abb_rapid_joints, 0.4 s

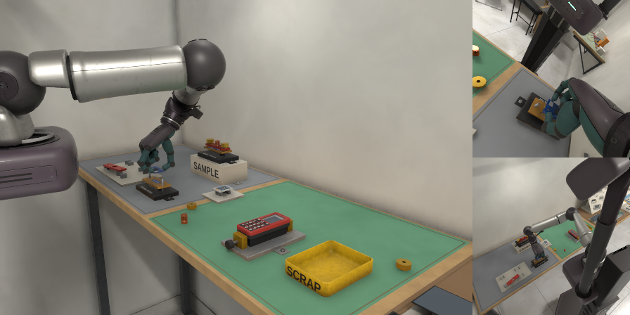R joints 10 86 75 88 -52 92 -118, 376 234 64, 0 -1 -100, -98 -20 0, 16, tips 17 25 107, 17 67 108, 6 45 63, -10 43 56, -22 41 51. Torso joints 773. Base. Camera 114 -811 379, 42 87 -25, 90 -44 -1
MoveAbsJ [9.5,85.8,74.7,87.6,-52.2,92.0,-118.3], vmax, fine, tool0;
g_MoveTo 16.2;
Set_thumb [17.3,24.7,107.3];
Set_index [17.2,67.0,107.9];
Set_middle [6.4,44.8,63.1];
Set_ring [-10.4,42.6,56.5];
Set_little [-22.2,41.3,50.8];
Set_torso [772.6];
Set_base [0.0,0.0,0.0];

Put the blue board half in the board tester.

MoveAbsJ [9.2,86.5,74.0,87.5,-53.5,91.8,-120.5], vmax, fine, tool0;
g_MoveTo 1.4;
Set_thumb [17.4,31.7,104.9];
Set_index [18.2,60.4,105.4];
Set_middle [6.4,45.0,63.3];
Set_ring [-10.1,42.5,57.0];
Set_little [-21.8,41.3,51.3];
